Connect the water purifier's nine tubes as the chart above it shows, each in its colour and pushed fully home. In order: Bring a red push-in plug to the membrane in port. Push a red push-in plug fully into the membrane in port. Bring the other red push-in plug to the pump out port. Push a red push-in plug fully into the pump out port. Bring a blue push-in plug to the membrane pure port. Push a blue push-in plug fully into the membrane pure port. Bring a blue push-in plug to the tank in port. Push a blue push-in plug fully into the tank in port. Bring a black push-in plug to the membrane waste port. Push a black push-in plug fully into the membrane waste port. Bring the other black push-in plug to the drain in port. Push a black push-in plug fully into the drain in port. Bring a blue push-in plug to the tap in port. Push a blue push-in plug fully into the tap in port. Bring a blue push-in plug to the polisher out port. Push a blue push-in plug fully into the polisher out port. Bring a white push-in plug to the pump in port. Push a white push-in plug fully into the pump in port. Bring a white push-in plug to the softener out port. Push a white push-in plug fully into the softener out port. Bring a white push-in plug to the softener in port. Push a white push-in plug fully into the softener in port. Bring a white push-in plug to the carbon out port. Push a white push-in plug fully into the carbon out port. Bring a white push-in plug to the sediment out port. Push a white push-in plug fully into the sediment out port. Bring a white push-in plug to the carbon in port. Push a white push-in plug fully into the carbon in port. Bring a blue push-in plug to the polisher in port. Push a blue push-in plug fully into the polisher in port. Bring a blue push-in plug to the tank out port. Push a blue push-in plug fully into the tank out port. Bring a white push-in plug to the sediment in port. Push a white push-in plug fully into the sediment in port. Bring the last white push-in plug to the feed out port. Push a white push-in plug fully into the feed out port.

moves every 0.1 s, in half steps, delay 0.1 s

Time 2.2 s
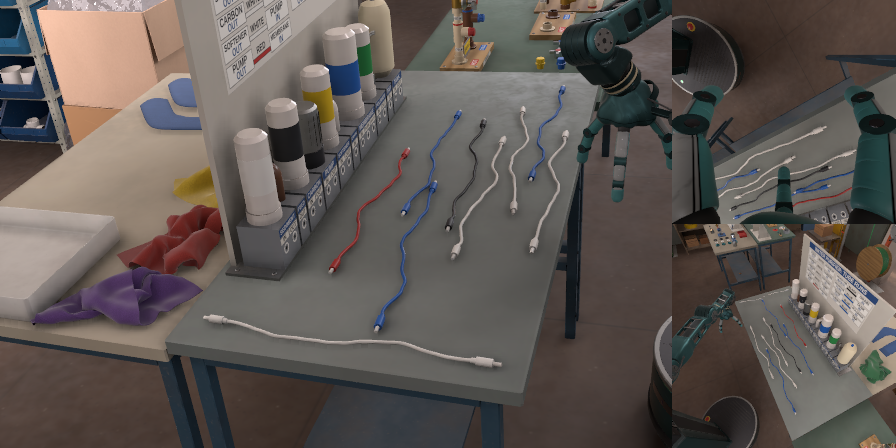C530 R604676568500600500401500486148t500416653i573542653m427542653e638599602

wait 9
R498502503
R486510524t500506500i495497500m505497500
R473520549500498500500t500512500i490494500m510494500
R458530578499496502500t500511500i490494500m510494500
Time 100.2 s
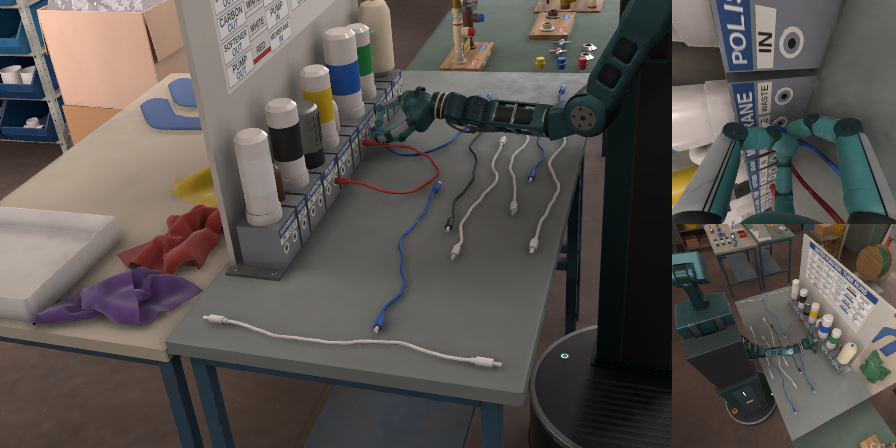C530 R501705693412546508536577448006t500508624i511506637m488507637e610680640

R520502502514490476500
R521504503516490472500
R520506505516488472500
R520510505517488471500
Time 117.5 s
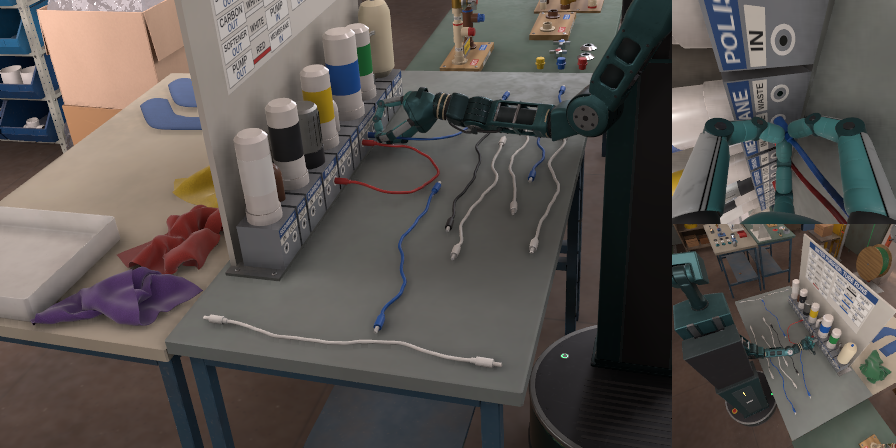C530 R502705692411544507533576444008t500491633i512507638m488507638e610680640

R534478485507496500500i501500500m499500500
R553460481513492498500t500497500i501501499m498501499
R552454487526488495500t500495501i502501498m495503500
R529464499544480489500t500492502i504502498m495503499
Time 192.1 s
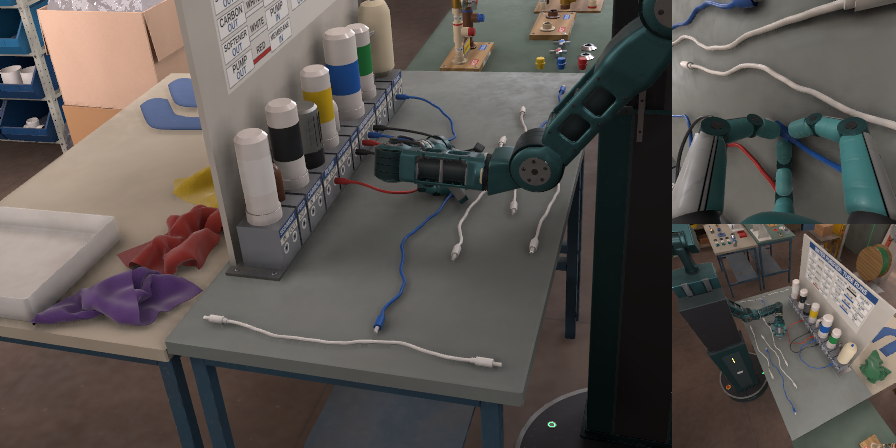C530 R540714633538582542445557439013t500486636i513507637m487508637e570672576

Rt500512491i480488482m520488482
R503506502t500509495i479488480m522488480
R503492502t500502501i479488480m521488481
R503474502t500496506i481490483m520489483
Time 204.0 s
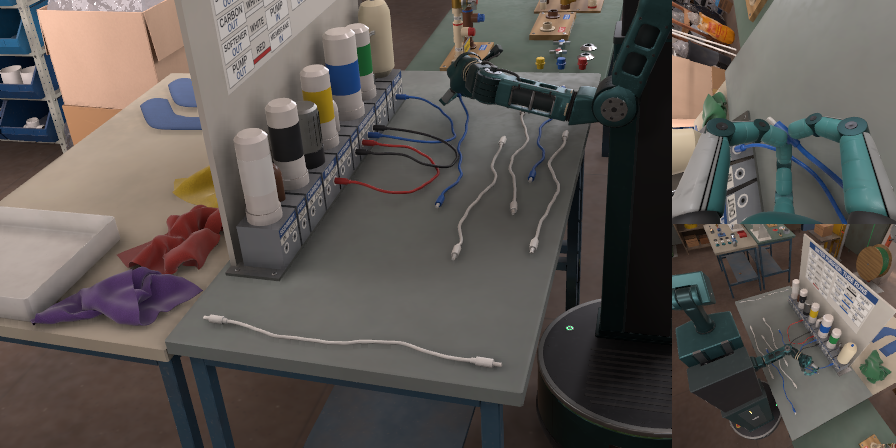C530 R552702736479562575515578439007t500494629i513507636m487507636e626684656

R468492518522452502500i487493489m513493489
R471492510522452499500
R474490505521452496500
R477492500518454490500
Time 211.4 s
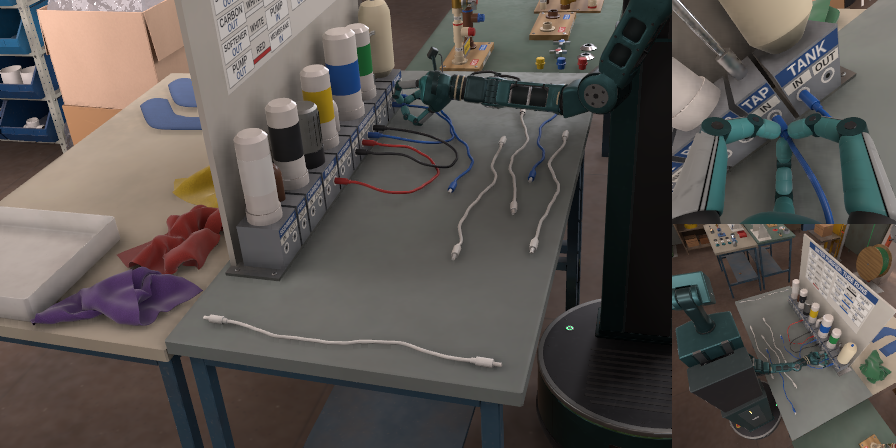C530 R518705733426544551561576522010t500487637i512507637m488507637e623681668

Rt500507495i490494492m511494492
Rt500512491i482490485m518489484
Rt500514490i481489483m520488482
hold
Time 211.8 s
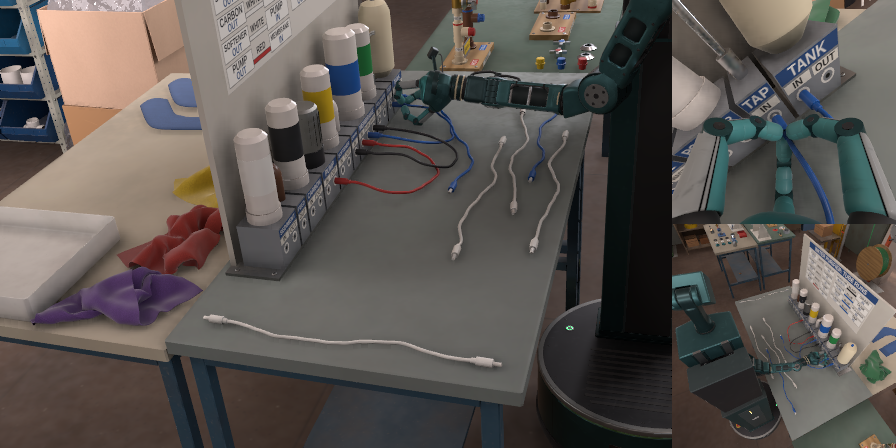C530 R519705733426544551561576522007t500489635i510506636m489507638e623681667

Ri482490485
Rt500511492i483490485m519489482
Rt500509494i484491486m518489483
Rt500506497i486492488m516491487
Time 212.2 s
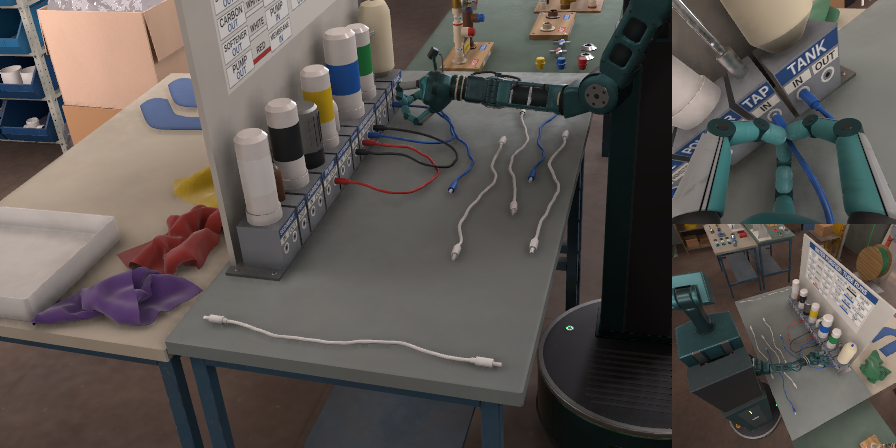C530 R519705733426544551561576522003t500494632i509505636m490506637e623681667

R492498505t500505498i487492490m515491488
R489498507t500504498i488493490m514492489
R484498507t500503499i488493491m513492490
R480498509i489494492m513493491
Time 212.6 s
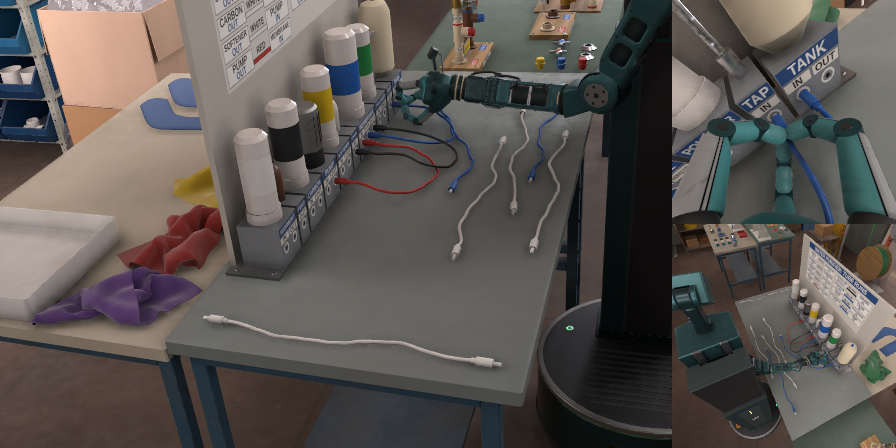C530 R518705733426544551561576522003t500494632i510506636m489506637e623681668

R478498510m512493491
R476500509
Rt500502500i490494493m512493492
Ri489494492m513493491
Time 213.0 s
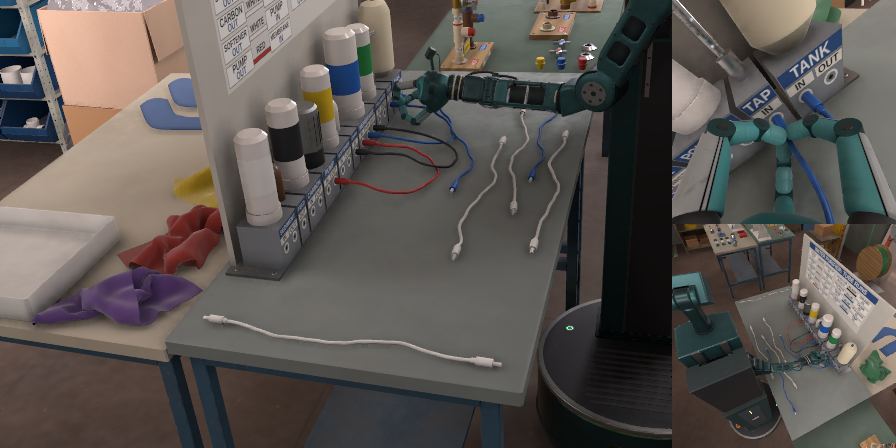C530 R517705733427544551561576522004t500494632i510506636m489506636e621680669

Rt500503500i488493492
Rt500504499i488493491m514492490
R482498508i487493491
Rt500505498i487492490m515491489
R484498507
R502492501t500501500i491495493m511494492
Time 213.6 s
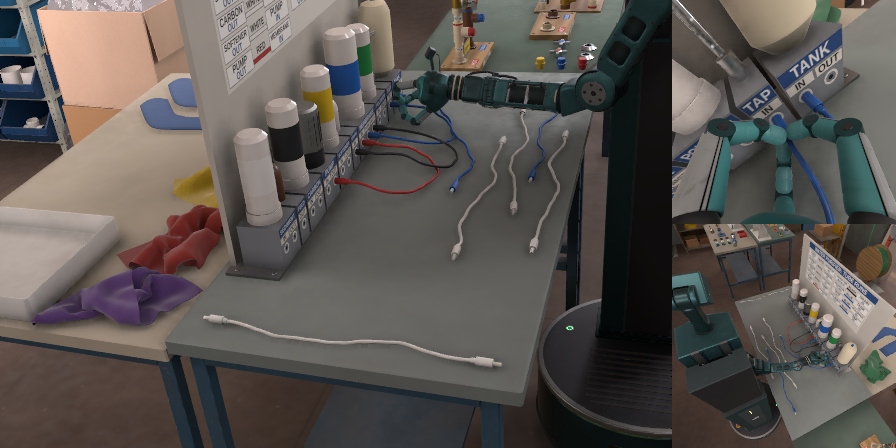C530 R517705733427544551561576522004t500494632i510506636m489506636e621680669

R521484492499500502500t500493503i500500498m502499497
R541470482490504506500t500488504i506503500m495503499
R552454475479508511500t500488504i507504500m494504499
R538454476464514518500i507504502m494504500
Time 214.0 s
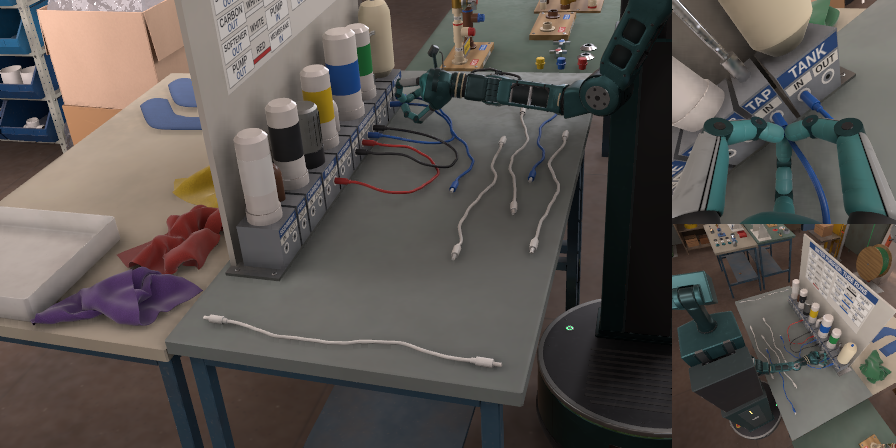C530 R520703732426545550560578519008t500488634i510506635m489507636e626683665

R505468480450518526500m497502501
R483480485441520528500
R479488485441518528500
R485488486452516525500
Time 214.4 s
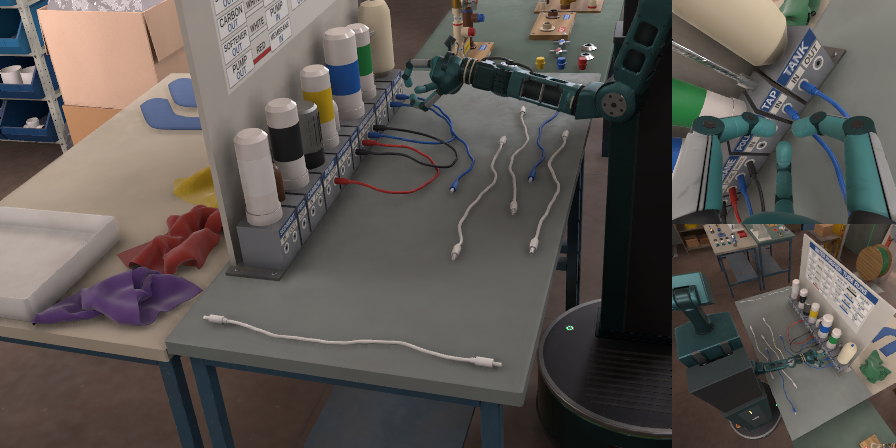C530 R524695727424548544547587484022t500481637i516510636m483510636e630684661

R494490487463512520500
R495490488467510516500
R493492489464512514500
R488494486455516517500
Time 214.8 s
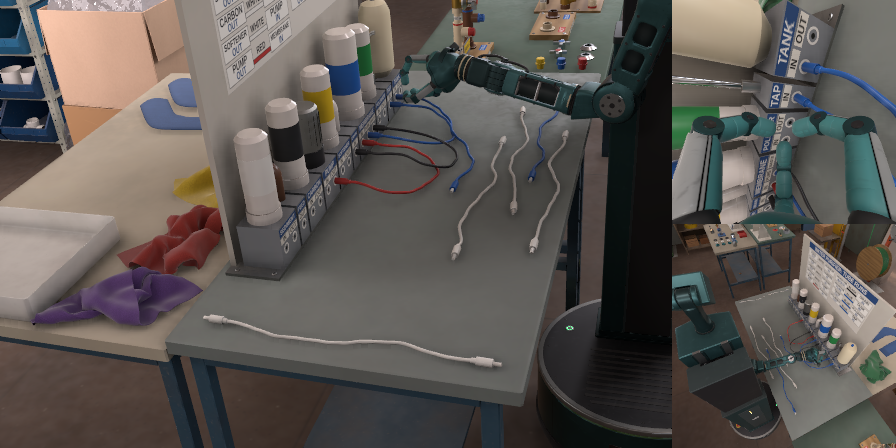C530 R521693724420548536530584454022t500481637i517510636m483510637e628684661

R485494482445518523500
R486490480441520525500
R487488478440522527500
R487490476439524524500
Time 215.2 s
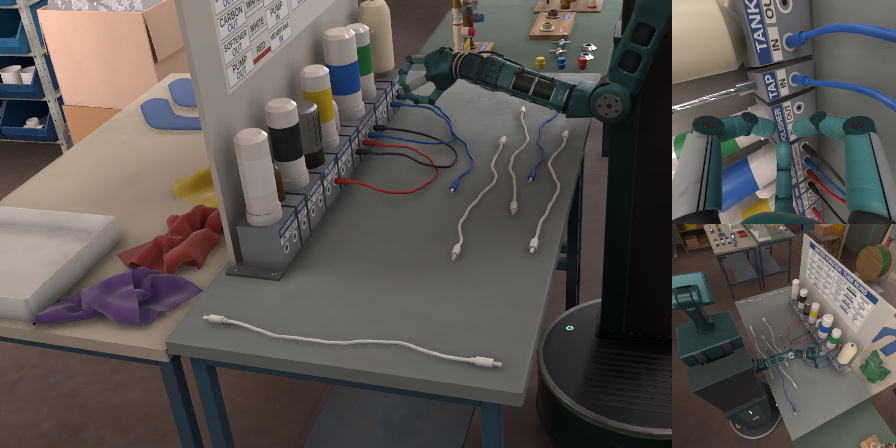C530 R518692721417548528510562423022t500481637i517510636m483510637e626684660

R488492474439524524500
R488492474440524523500
R489492472440526523500
R488490470442526524500
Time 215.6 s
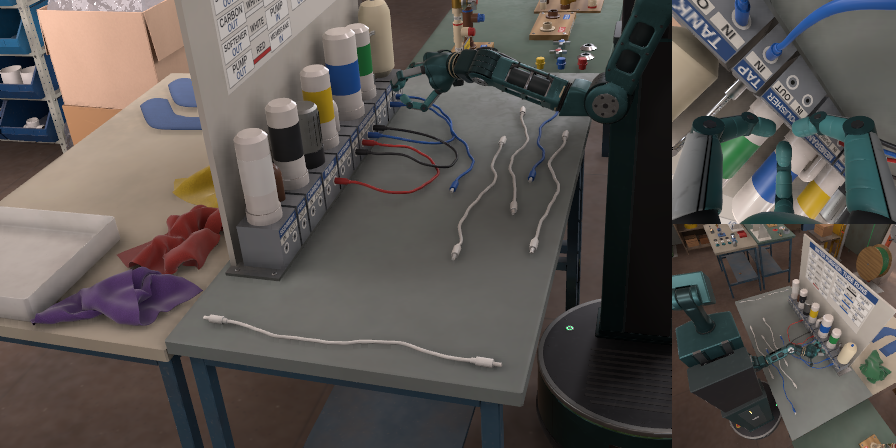C530 R516690715412543522486522403022t500481637i517510636m483510637e623683659

R491492469442526524500
R489492468440526523500
R488492465440528523500
R489496463441528521500
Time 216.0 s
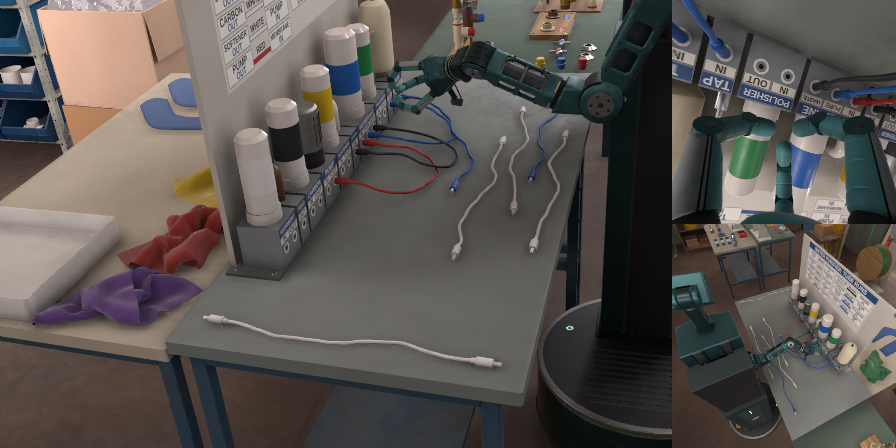C530 R513688709410536522468475409022t500481637i517510636m483510637e619682658

R489498463443528522500
R489498463441528521500
R490500462441528521500
R493500461439530520500
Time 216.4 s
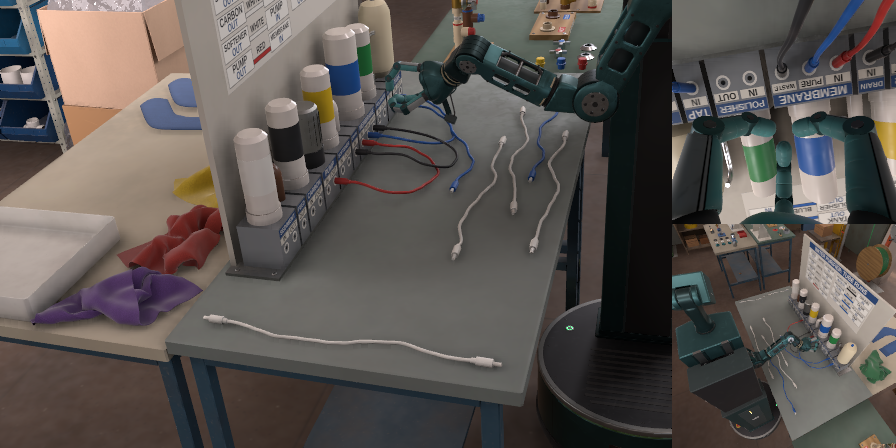C530 R511687701409532527458435437022t500481637i517510636m483510637e615680657

R494504459440530518500
R494506459440530515500
R497510459439530513500
R501510459440530511500
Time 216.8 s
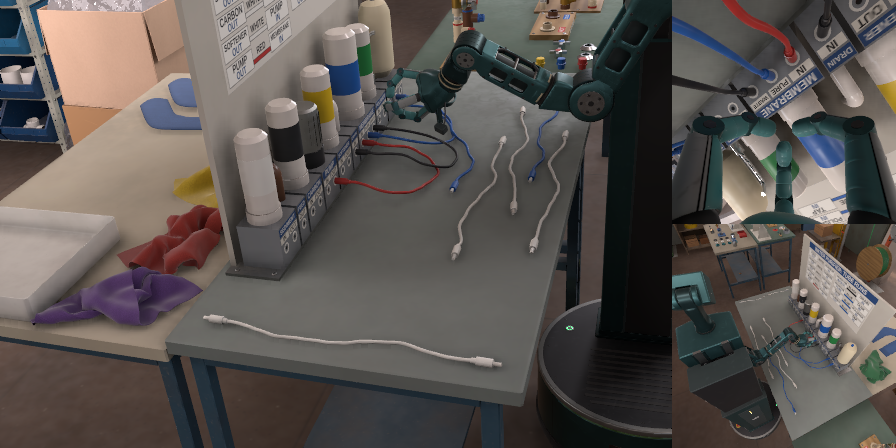C530 R510688693411532533459412475022t500481637i517510636m483510637e613679656

R504512458439532508500
R507512457440532504500
R510514455439532501500
R513516454438532498500
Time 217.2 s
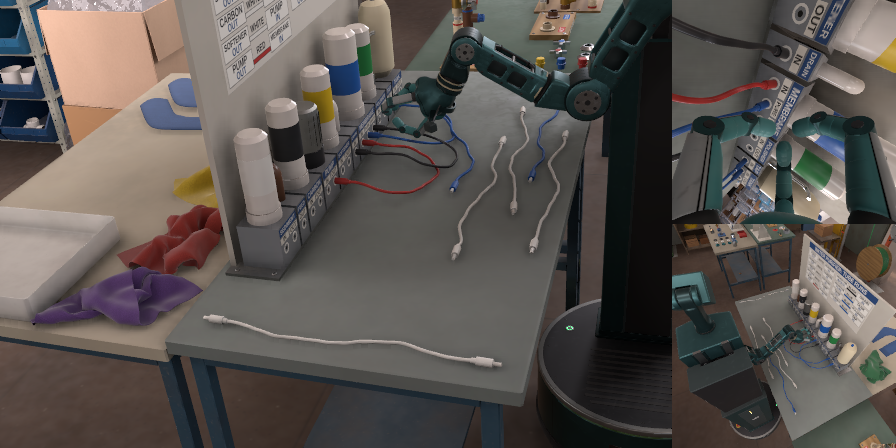C530 R510691683418543537467411531022t500481637i517510636m483510637e610678655

R518518455439532494500
R522518455441530490500
R525518454440530488500
R529516455439530482500
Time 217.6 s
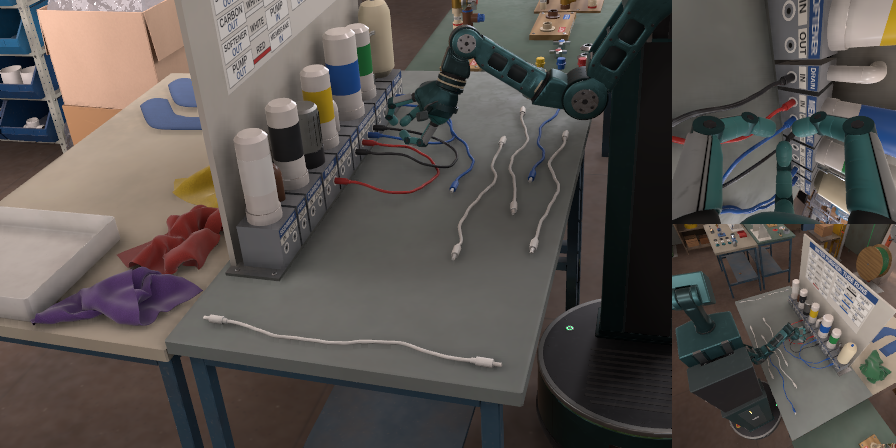C530 R514695673428562532477436573022t500481637i517510636m483510637e609678656

R533514457438528479500
R538510460440526476500
R541508462441524474500
R545506464440522471500
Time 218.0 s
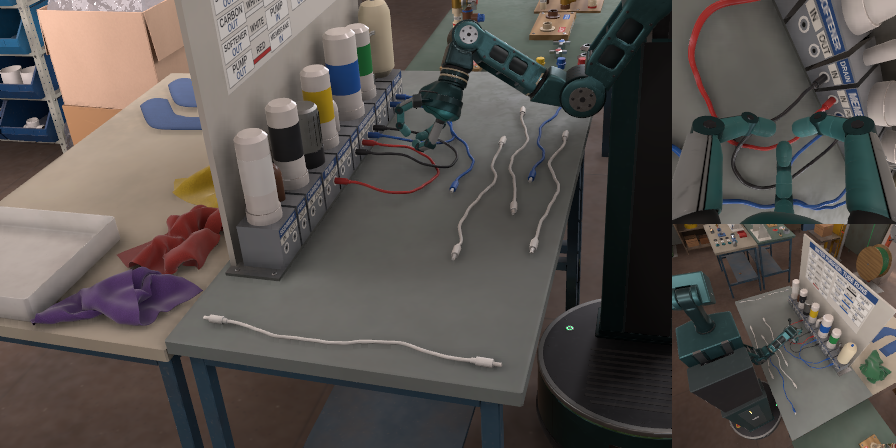C530 R522698663444582513489477597022t500481637i517510636m483510637e609677658

R548504466441520470500
R552502468442518468500
R554504467442516465500
R555504470442516465500
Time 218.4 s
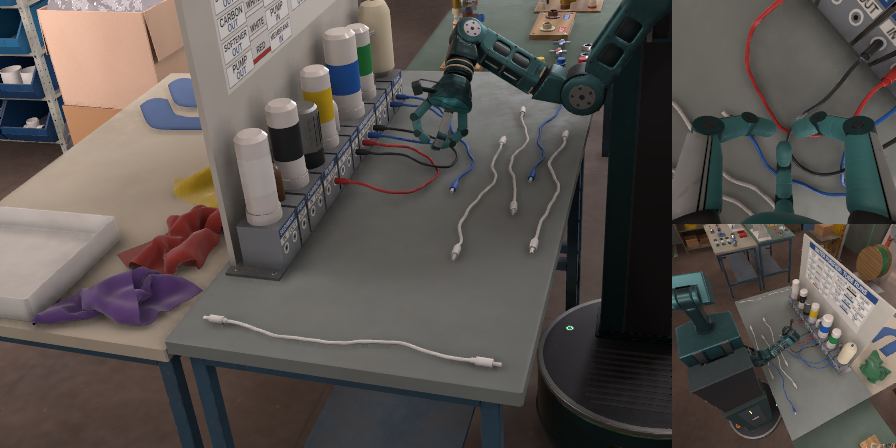C530 R532700655463591482505521598022t500481637i517510636m483510637e611678661

R551504472446516470500
R541504478456512476500
R528504484471508483500
R514502492485504491500
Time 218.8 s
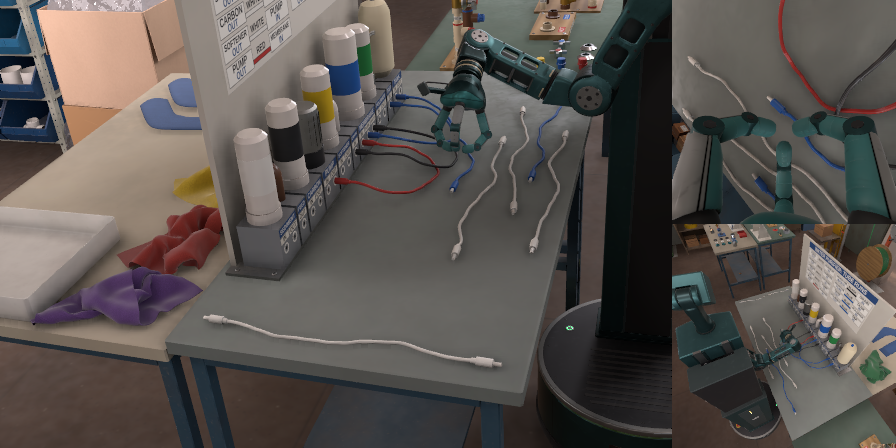C530 R543700648478586453521551583022t500481637i517510636m483510637e617680663

hold
hold
R489512484
R479526469502502501500
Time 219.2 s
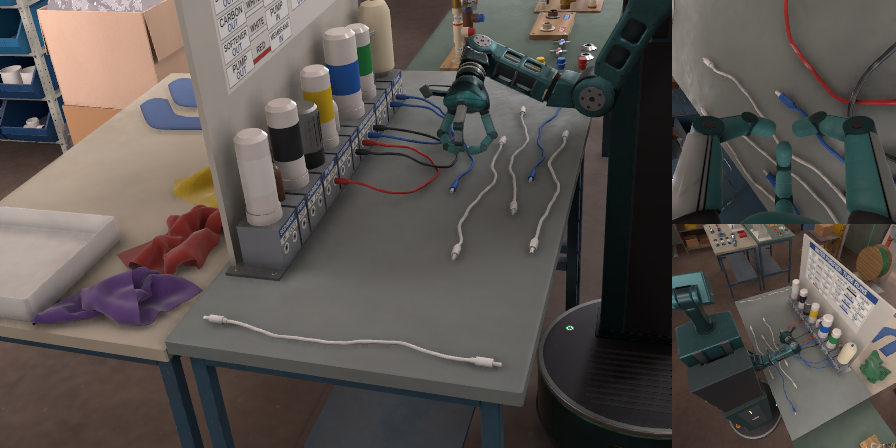C530 R545700647482582445527558577022t500481637i517510636m483510637e618680663

R476538462
R478544466500504500500
R485542475
R490536485
